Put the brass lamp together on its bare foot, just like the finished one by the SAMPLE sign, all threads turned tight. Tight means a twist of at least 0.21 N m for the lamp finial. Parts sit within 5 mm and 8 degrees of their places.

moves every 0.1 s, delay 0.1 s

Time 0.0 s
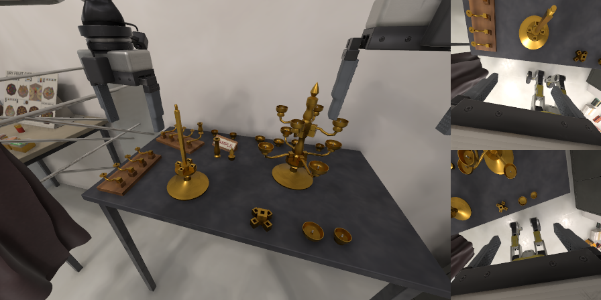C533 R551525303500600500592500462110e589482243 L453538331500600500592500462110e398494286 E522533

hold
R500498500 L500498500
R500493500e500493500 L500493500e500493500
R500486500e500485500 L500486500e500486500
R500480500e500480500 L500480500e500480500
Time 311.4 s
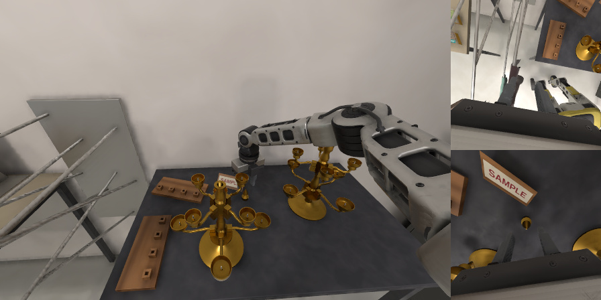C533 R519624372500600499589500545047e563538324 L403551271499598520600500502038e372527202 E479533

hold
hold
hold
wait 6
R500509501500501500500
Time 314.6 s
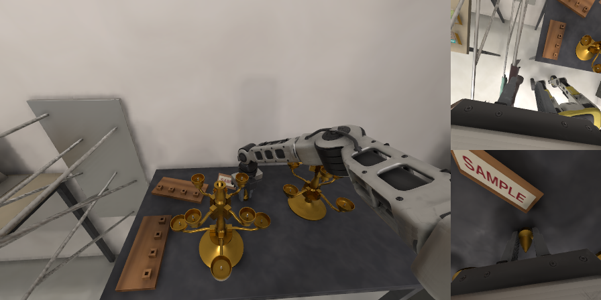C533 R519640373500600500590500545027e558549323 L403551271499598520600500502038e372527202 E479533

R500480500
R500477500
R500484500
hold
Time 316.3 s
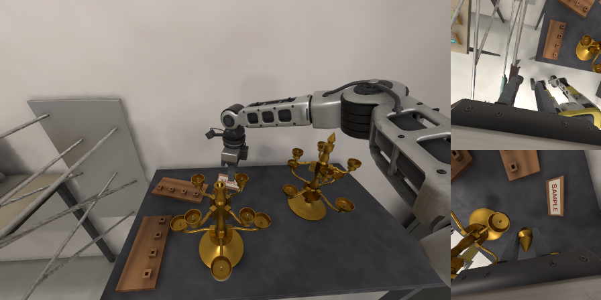C533 R504601363500600500522500598027e561527323 L403552271499598520600500502038e372527202 E479533

R493470486500465500500
R494471485500465500500e504487497
R495471485500464500500e504486496
R497471484500464500500e505487496
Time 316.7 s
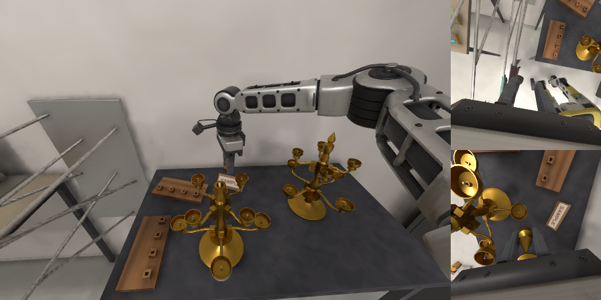C533 R501588357500600500468500595027e563521322 L403552271499598520600500502038e372527202 E479533

R499471483500464500500e507489496
R501471482500465499500e508489495
R503471481500465499500e508490495
R503470480499464500500e509489494
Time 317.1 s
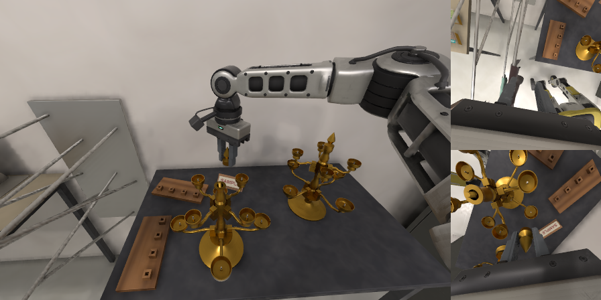C533 R500575349500600501423500564027e566516320 L403552271499598520600500502038e372527202 E479533

R504469479499464500500
R503469476500465500500
R500469472500466500500
R497472469500468500500
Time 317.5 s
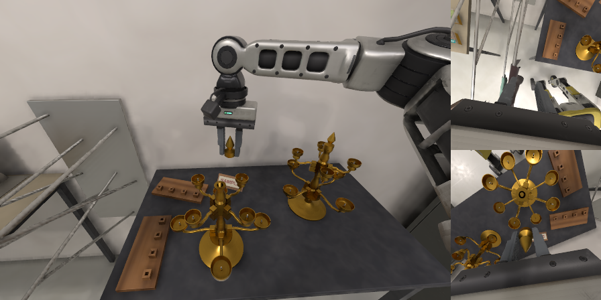C533 R502562340500600501401500515027e570512317 L403552271499598520600500502038e372527202 E479533

R491486470500474500500e496492498
R486500474500480500500e492494500
R486509481500489500500
R490511488
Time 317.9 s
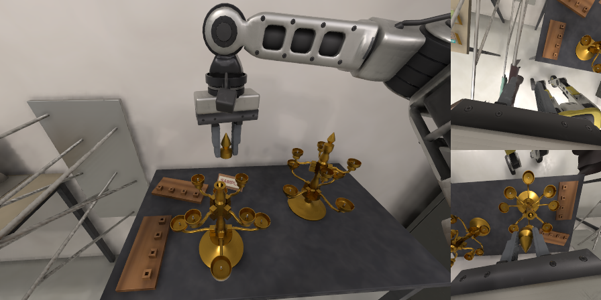C533 R497556326500600501404500472027e568508317 L403552271499598520600500502038e372527202 E479533

R495507494499500500500
hold
R500500500500500500500
hold
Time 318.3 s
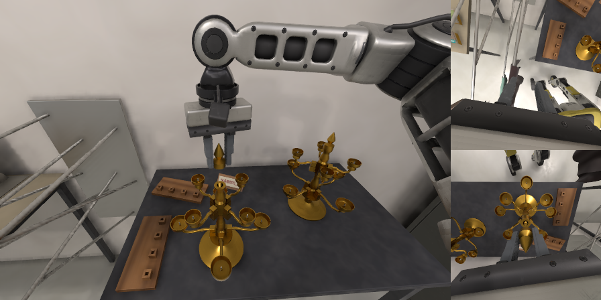C533 R495558324500600501404500471027e567509317 L403552271499598520600500502038e372527202 E479533

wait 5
R500507501
R500514501
R501518501
R500517500
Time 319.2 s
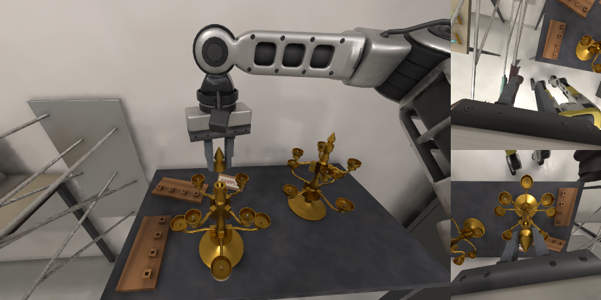C533 R495561324500600501404500471027e567510318 L403552271499598520600500502038e372527202 E479533

R500514499
R500510500
R500506500
R500503500
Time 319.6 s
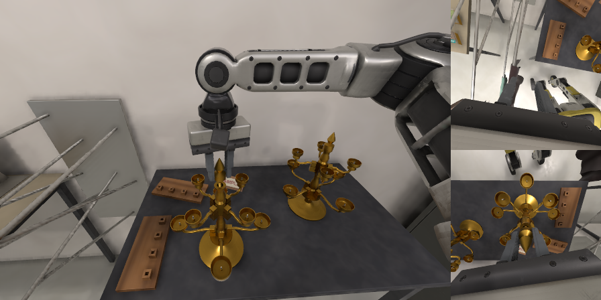C533 R496568324500600501404500472027e568514319 L403552271499598520600500502038e372527202 E479533

hold
hold
hold
R500500499
R500501499
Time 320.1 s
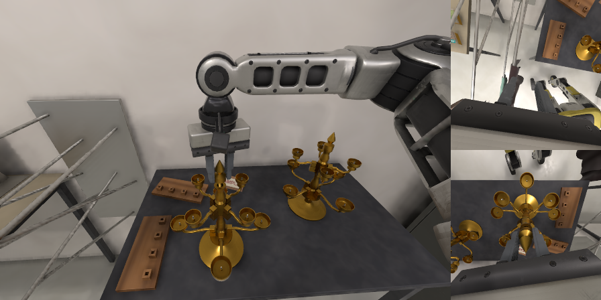C533 R496569324500600501404500472027e568514319 L403552271499598520600500502038e372527202 E479533

R500503499
R500503500
R500503500
R500503500
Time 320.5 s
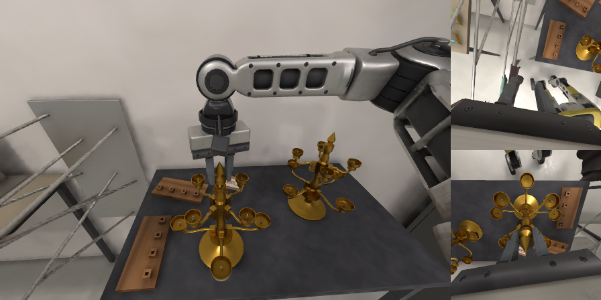C533 R495570324500600501404500472027e568514319 L403552271499598520600500502038e372527202 E479533

R500504500
R500504500
R500503500
hold
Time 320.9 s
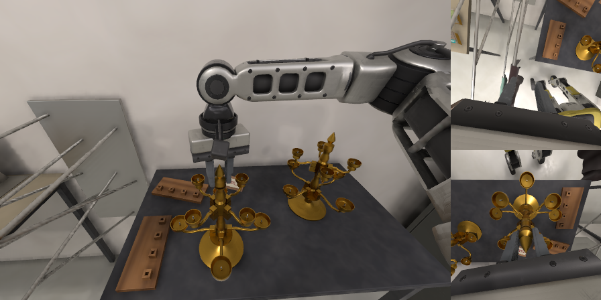C533 R495571324500600501404500472027e568515319 L403552271499598520600500502038e372527202 E479533

hold
R500501500500521500500e499494498
R500501500500542500500
R500501500500550500500
R500501500500551500500e499492498
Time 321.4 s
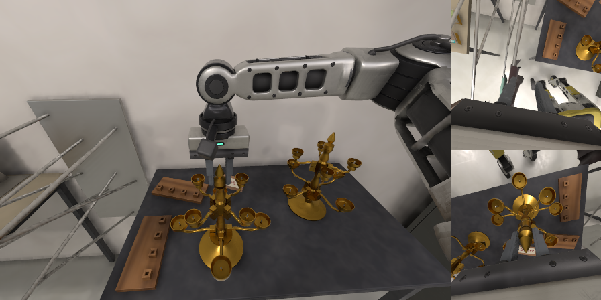C533 R495571324500600501400500502027e567513319 L403552271499598520600500502038e372527202 E479533

R500501500500551501500
R500501500500550501500
R500501500500550501500e499493497
R500501500501551500500
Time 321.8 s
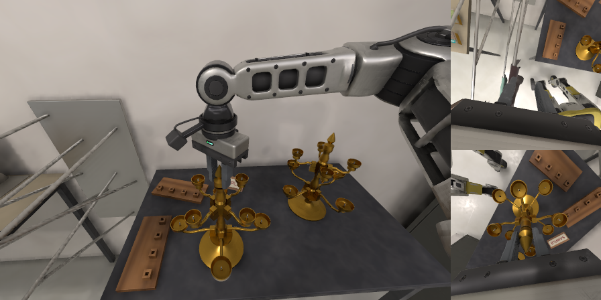C533 R495572324500600500429500571027e567511318 L403552271499598520600500502038e372527202 E479533

R500501500501551500500e499490496
R500501500500550501500
R500501500501550501500e499491496
R500501500501551501500
